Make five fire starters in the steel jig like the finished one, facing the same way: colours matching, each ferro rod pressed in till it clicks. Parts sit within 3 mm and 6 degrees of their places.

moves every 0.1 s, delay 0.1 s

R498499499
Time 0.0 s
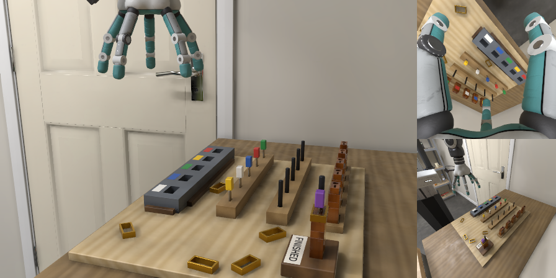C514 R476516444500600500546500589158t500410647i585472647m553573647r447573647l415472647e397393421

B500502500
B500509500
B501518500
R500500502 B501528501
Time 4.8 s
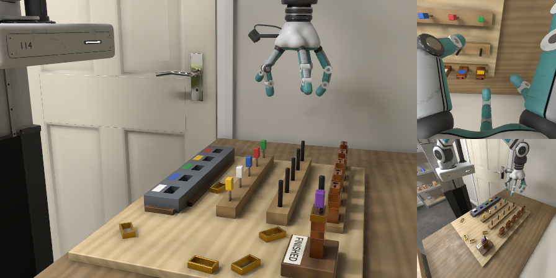C514 R551536499499600500596501530094t500439647i612463629m531542647r469542647l388463629e465415490

R527516484500522499500t500508500m493490500r507490500
R526517485499522499500t500509500m493490500r507490500
R525518486499520499500t500510500m493490500r507490500
R525519486500519499500t500511500m493490500r507490500
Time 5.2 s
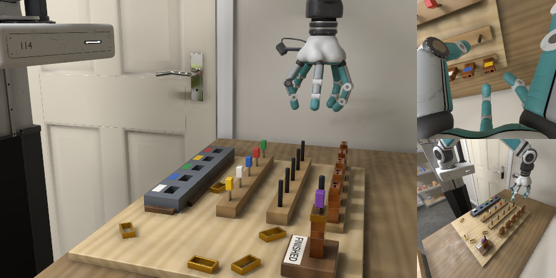C514 R563543493499600499600501497068t500450647i612463629m522531647r478531647l388463629e474428487

R524521486500517499500t500512499m496495499r504495499
R522523487500515500500t500512499m496495499r504495499
R516523490500512500500t500511500m497496500r503496500
R509521494500508499500t500511500m498497500r502497500
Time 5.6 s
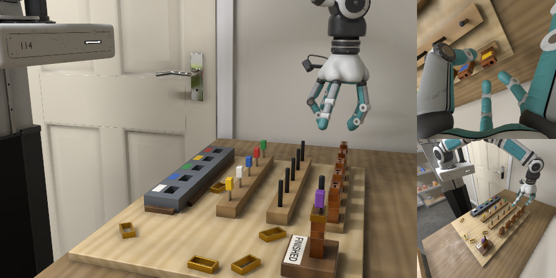C514 R573552488499600499597501475048t500462646i612463629m517524647r483524647l388463629e481444485

R504515498500504499500t500503499m498497499r502497499
R500506499500502499500t500512495i496501503m493490495r507490495l504501503
Rt500502500i501500500m500499500r500499500l499500500
Rt500501500i501500500m499499500r501499500l499500500
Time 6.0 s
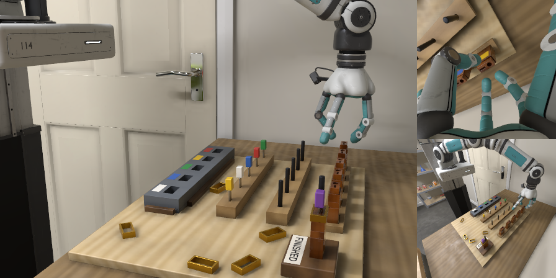C514 R576559486500600500594500467028t500475644i611464631m512517644r488517644l389464631e484452484

Rt500507497i497501503m496495497r504495497l503501503
Rt500500501i500500499m502503501r498503501l500500499
Rt500501500i500500499m500499500r500499500l500500499
R497498500t500495503m504505503r496506503
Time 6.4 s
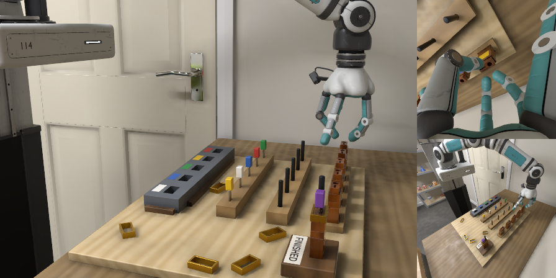C514 R576559486500600500594500467026t500478644i608465633m512516644r488516644l392465633e484452484

R497497499
Rm502503501r498503501
hold
Ri504499496l496499496
R499500500t500501500i505498496m499499500r500499500l495498496
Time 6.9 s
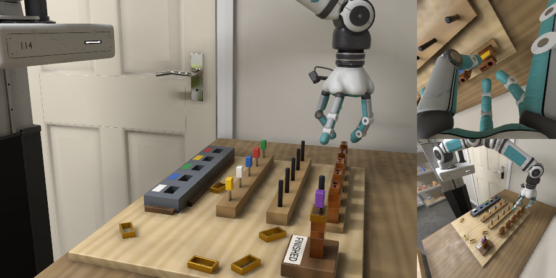C514 R576558486500600500594500467034t500474646i608465633m515520646r485520646l392465633e483451484

R499510500t500504500m497496500r502496500
R499521500
R499522500t500504500m497496500r503496500
R499515500t500504500i501500499m497496500r503496500l499500499
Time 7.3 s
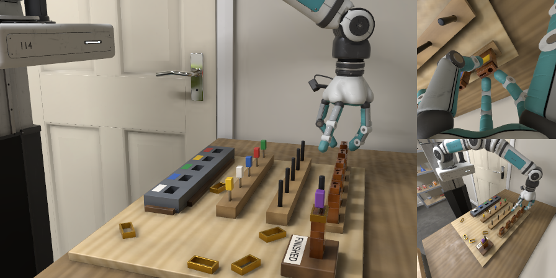C514 R576564486499600500594500467027t500478646i612463630m512517647r487517646l388463630e484455484

R499506500t500504500m497496500r503496500
Rt500504500m497496500r503496500
Rt500504500m497496500r503496500
Rt500499500m500499500r502498500
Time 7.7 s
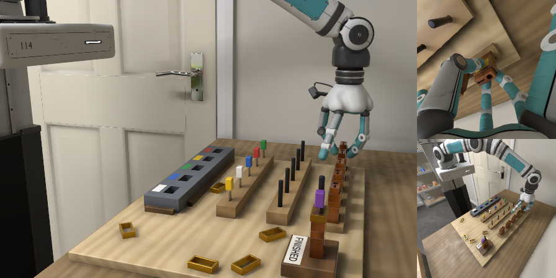C514 R576567486500600500594500467019t500481647i613463629m510514647r489514647l387463629e485458484

R498490500t500504497i499500501m497496497r503497497l501500501
R497479500t500510495i495502505m495493495r505493495l505502505
R491467500t500514493i494502505m494491494r505491494l506502505
R482461501t500513493i494502505r504492495l506502505
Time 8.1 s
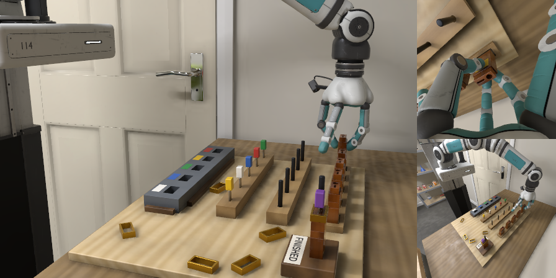C514 R575562486500600500594500467015t500483646i611464631m508512646r492512646l389464631e484455484

R469464503i494502505m495490494r504491495l506502505
R458472504501499501500i494502505l506502505
R451481504i494502505m496490494l506502505
R448487505500500501500i494502504l506502504
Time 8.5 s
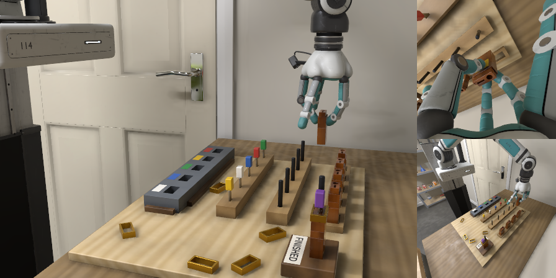C514 R561548488500600500595500468014t500483646i603466637m508512646r492512646l397466637e477433484

R447492505
R447495505
R447498505501500502500i496501502m497490495r503491495l504501502
R447499505i495501503l505501503
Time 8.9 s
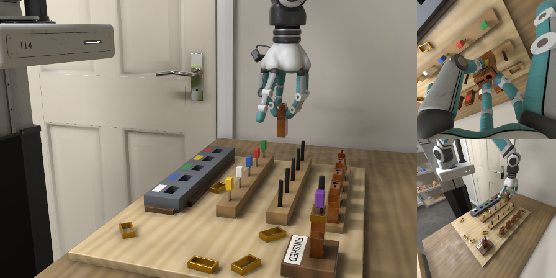C514 R539546490500600500595500467014t500483646i598468641m508512646r492512646l402468641e466415485

R447501505
R447503505500500501500i496501502l504501502
R448507504
R450510504t500513493r502490495
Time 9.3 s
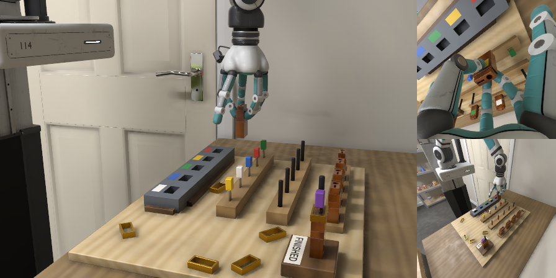C514 R517547493498600501595502467014t500483646i593469644m508512646r492512646l407469644e456405486

R458516504500500501500i498501501m497489494l502501501
R468520503
R482521501
R492518500
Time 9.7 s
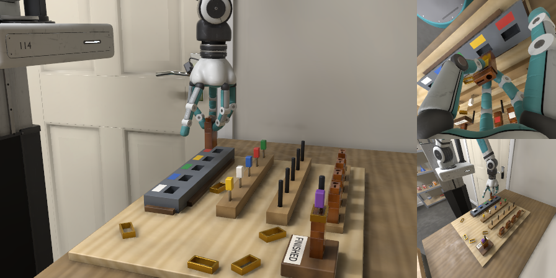C514 R501555494497600500595503467014t500483646i591470645m508512646r492512646l409470645e453403488

R497510500i499501500m498489495r502490496l501501500
R499503500
hold
hold
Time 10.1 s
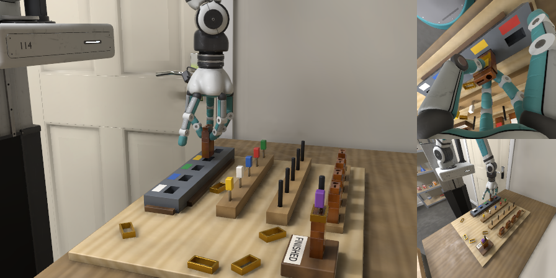C514 R500559494497600501595503467014t500483646i589471645m508512646r492512646l411471645e456405488

R500499499499500499500
R500500499498500499500
R499501499
R499502499m499489495r501490495
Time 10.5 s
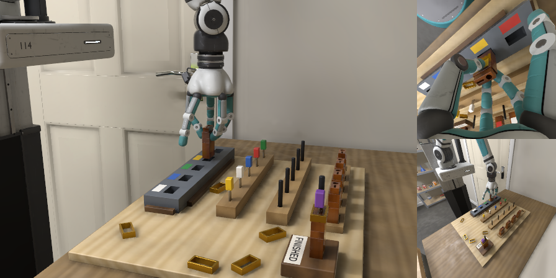C514 R501559494498600499595502467014t500483646i589471645m508512646r492512646l411471645e456406489

R499504499
R499505500
hold
hold
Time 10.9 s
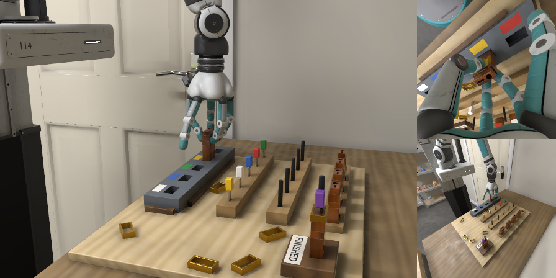C514 R501561494498600499595502467014t500483646i589471645m509511646r492511646l411471645e457407489

R498499499500500499500
hold
Rr500490495
R499500500
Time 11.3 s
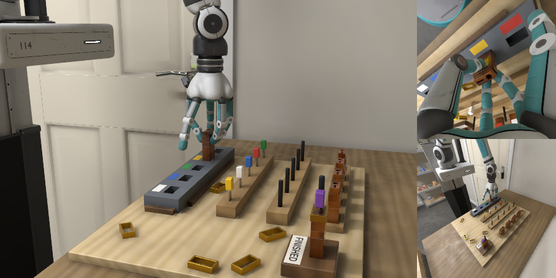C514 R501561494499600499595501467014t500483646i589471645m509511646r492511646l411471645e457407489

R499506500
R499512500
R499509500
hold
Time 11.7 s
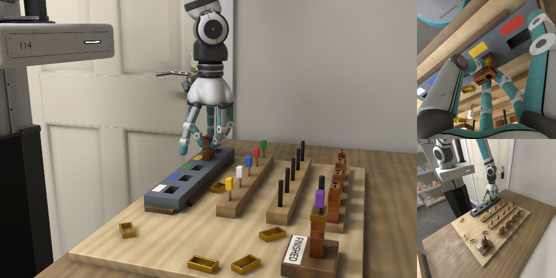C514 R501565494498600499595501467014t500483646i590471645m509511646r492511646l411471645e459409489

R499499499m499489495r499490496
hold
hold
hold
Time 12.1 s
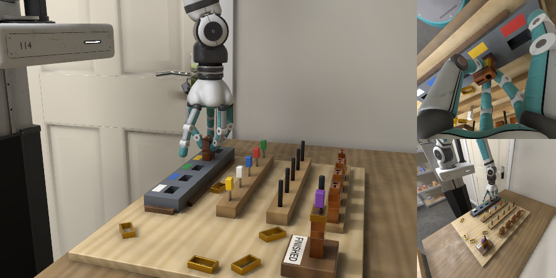C514 R501565494499600499595501467014t500483646i590471645m509511646r491511646l411471645e460409489

Rt500507496m500494498r500495498
R499500500t500499500m500499500r501500500
Rm500501500r500501500
Rm501501500r499501500
Rt500500499
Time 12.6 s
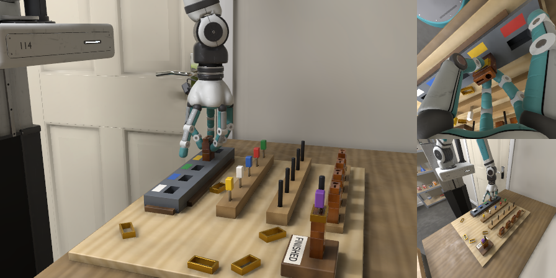C514 R501565494499600499595501467016t500481647i590471645m509512646r492512646l411471645e460410489

R498498499t500499500m502501500r498501500
R498489499t500495500i502499499m504504500r496504500l498499499
R500477499t500492500i511496494m506508500r494507500l489496494
R508468497t500495500i513496492m505507500l487496492
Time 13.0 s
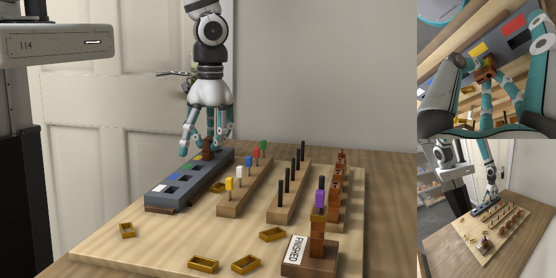C514 R501564494499600499595501467021t500479647i590471645m510514646r490514646l410471645e459408489

R519465493t500499500i513496492l487496492
R533474487t500501500i512496492l488496492
R544486483i509497493l491497493
R550496482i507497494l493497494
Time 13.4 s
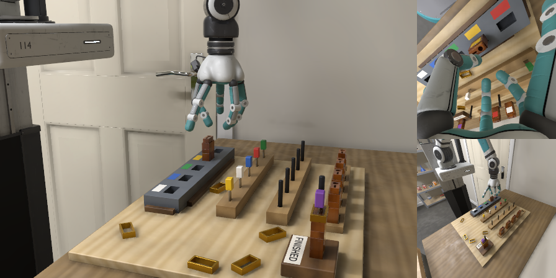C514 R509551491499600499595501467034t500474647i605466636m515520646r485520646l395466636e454403486

R551499482
R550500482500500499500i503499497l497499497
R549499481
R549499481501500499500
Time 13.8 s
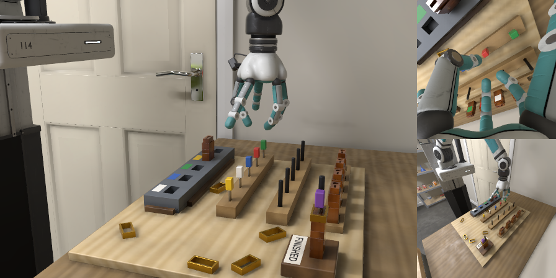C514 R531550484498600499595501467035t500474647i612463630m515521646r485520646l388463630e463412483

R549500482
R550503482
R549505482
R543507484500500498500
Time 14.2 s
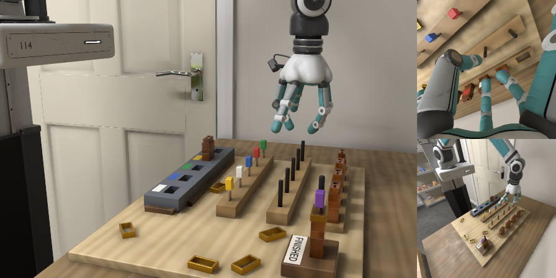C514 R550551477498600500595502467035t500474647i612463629m515521646r485520646l388463629e473426479

R536510487
R523513491
R512514495
R504508498
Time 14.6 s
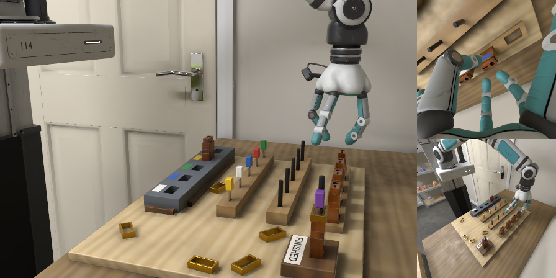C514 R569556470499600500595501467035t500474647i613463629m515521646r485520646l387463629e481442476

hold
hold
hold
R499511500t500502500m499499500r501500500
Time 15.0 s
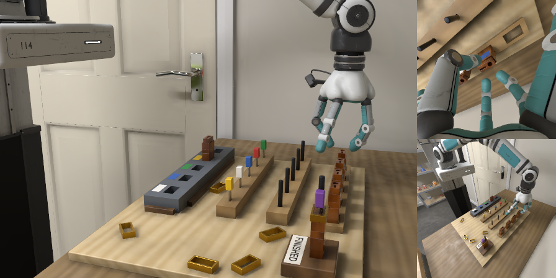C514 R570558470500600500595500467035t500474647i613463629m515521646r485520646l387463629e481445476

R500522500t500505500m497497500r503497500
R499522500t500505500
R499514500t500505500m497496500r502497500
R498506500t500505500m497496500r503496500
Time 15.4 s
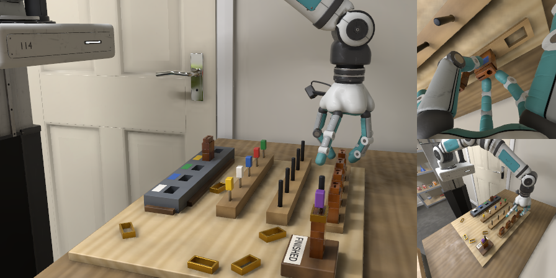C514 R570565470500600500595500467029t500479647i613463629m513519647r487518646l387463629e483450476

Rt500505500m497496500
Rt500505500m497496500r503496500
R499497499t500501500m497496500r503496500
R499487499t500503498m499498499r501498499
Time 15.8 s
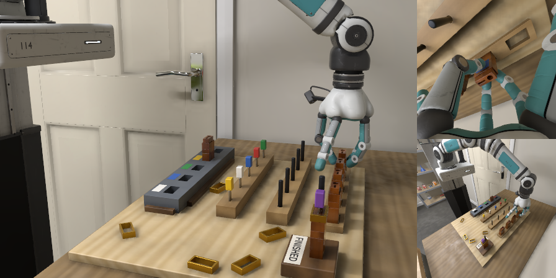C514 R570567470500600500595500467020t500483647i613463629m511515647r489515647l387463629e483451476

R497476499t500508495i497501503m496494496r503495496l503501503
R488465499t500514492i495502505m495492494r505492494l505502505
R476461497t500514492i494502505m494491493r506491494l506502505
R464464496i494502505m495491494r505491495l506502505
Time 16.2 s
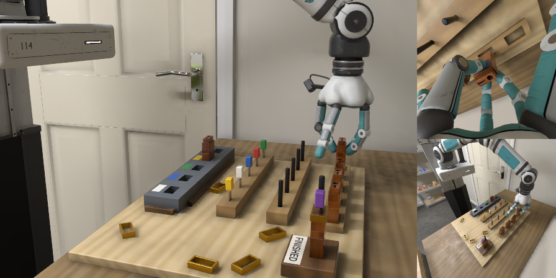C514 R569559470500600500595500467017t500484646i611464631m509514646r491514646l389464631e481443476

R453474495500500501500i494502505l506502505
R447483494i494502505m497491495r504491495l506502505
R446489493i494502504l506502504
R445494493501500502500i494502504l506502504
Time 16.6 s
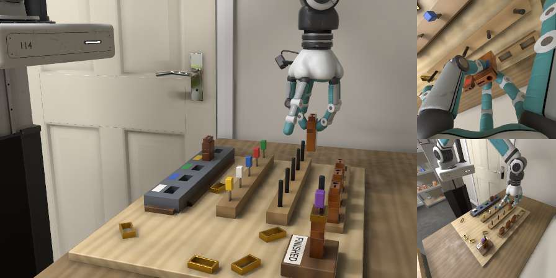C514 R553548468500600500595500468016t500485646i605466636m508514646r491514646l395466636e470422475

R444496494i494502504m497490495l506502504
R444498494i493502504r503491495l507502504
R444499494
R444501494500500501500
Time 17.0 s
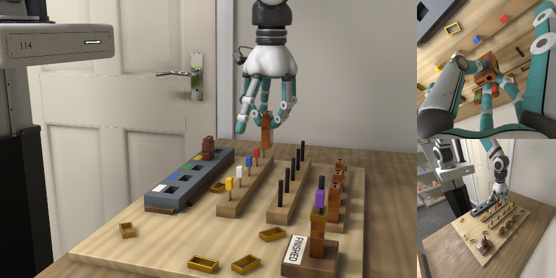C514 R530546465499600501595501467016t500485646i597469641m509514646r491514646l403469641e459408473

R445503494i497501501l503501501
R446507494
R448510494500500501500i497501501l503501501
R455516494
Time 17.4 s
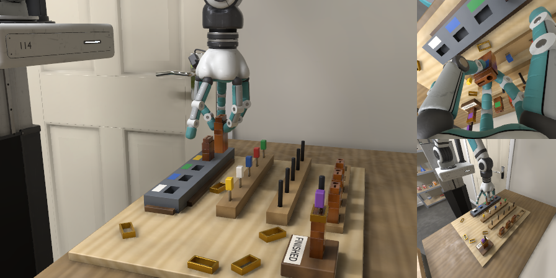C514 R504548463499600501595502467016t500485646i591470644m509513645r491514645l409470644e449400472

R466521496500500501500
R480521498m498490496r502490496
R492518499500500501500
R497510499
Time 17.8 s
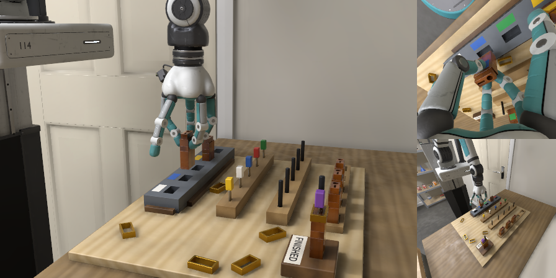C514 R489556461498600501594503467016t500485646i590471645m509513646r491514645l410471645e449401470

R498503500
hold
hold
R499501499499501498500
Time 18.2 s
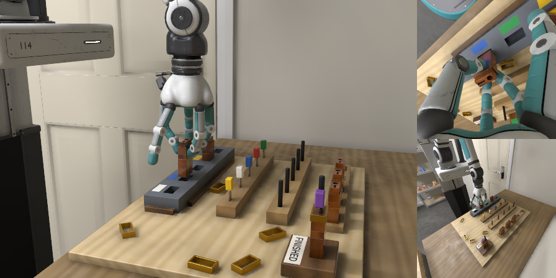C514 R489559461497600501594503467016t500485646i590471645m509513646r491513646l410471645e452402469

R499502499499501497500
R498504500
R498505500
R499508500
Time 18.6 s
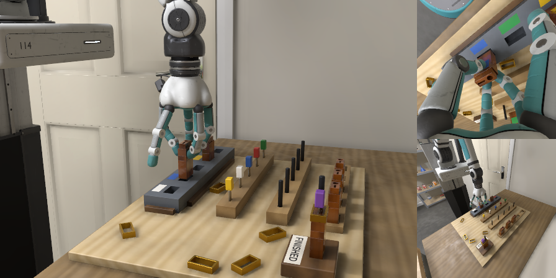C514 R489560461499600500594501467016t500485646i590471645m509513646r491513646l410471645e452403469

R499510500m498489495r501489495
R499510499
R499508499
hold
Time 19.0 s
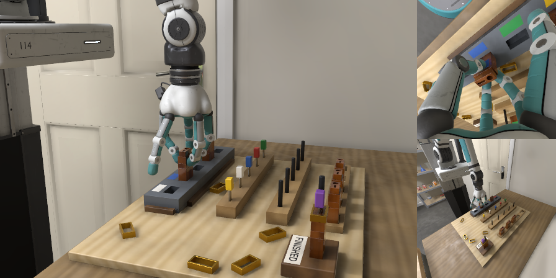C514 R489564461499600500594501466016t500485646i590471645m509513646r491513646l410471645e455406468

R498500500
hold
hold
R499500500t500510495m498492496r502492496
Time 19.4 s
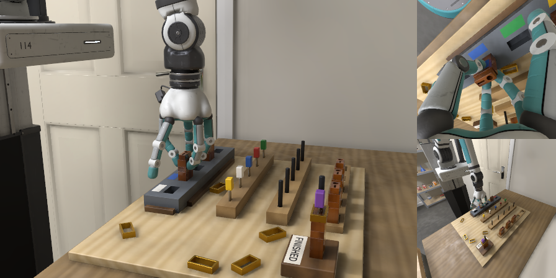C514 R489565461499600500594501466016t500484646i590471645m509513646r490513646l410471645e456406468

R499501500t500503499m500497499r500497499
Rt500499500m500501500r500501500
Rm501501500r499501500
Rt500500499r499501500
R499498499t500500499m501501500r499501500
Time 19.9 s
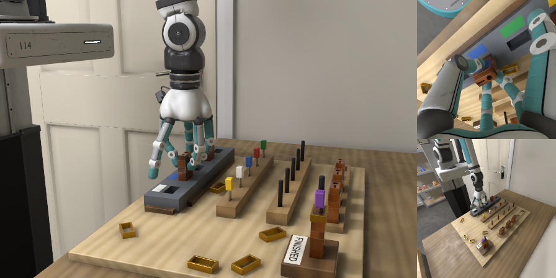C514 R489566461499600500594501466019t500482647i590471645m509515646r490514646l410471645e456407468

R499488499t500497500m502502500r498502500
R500477499t500492500i508497496m505505500r495505500l492497496
R507469497i513496493m505505500r496505500l487496493
R518467493i513496492l487496492
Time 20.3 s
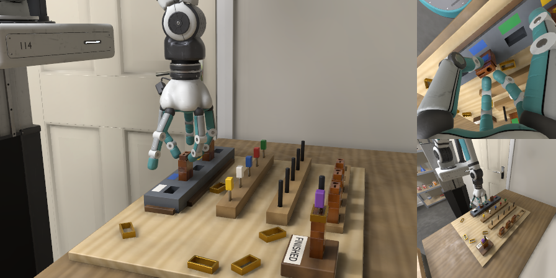C514 R489561461500600500594500466025t500479647i591470644m511517646r488516646l409470644e453403469

R534475487i513496491l487496491
R545487483i511496491l489496491
R550495481i509497493l491497493
R551497481
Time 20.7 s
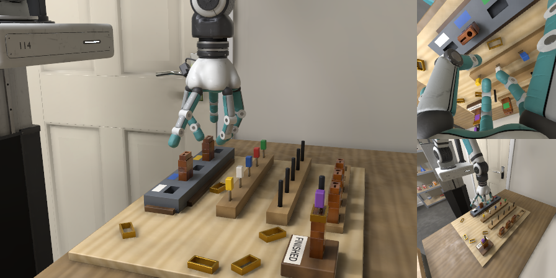C514 R502551456499600500594501466034t500474646i607465634m515520646r485520646l393465634e451402469

R550498481
R549499482
R550499482
R550500482
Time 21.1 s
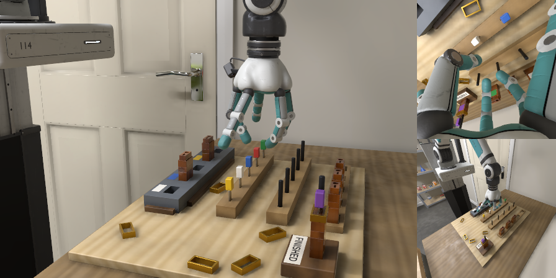C514 R527550448499600500594501466035t500474646i613463629m515520646r485520646l387463629e460411465

R550502481
R549505482
R544508484
R536510486
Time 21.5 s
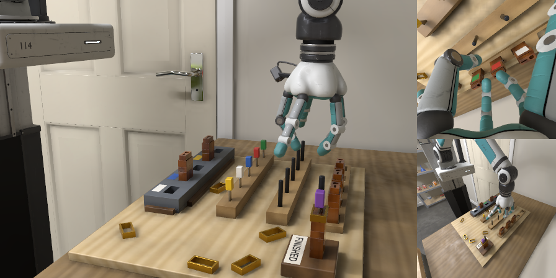C514 R547552441499600500594501466035t500474646i613463629m515520646r485520646l388463630e470425461

R524513490500499498500
R512514495
R504509498
hold
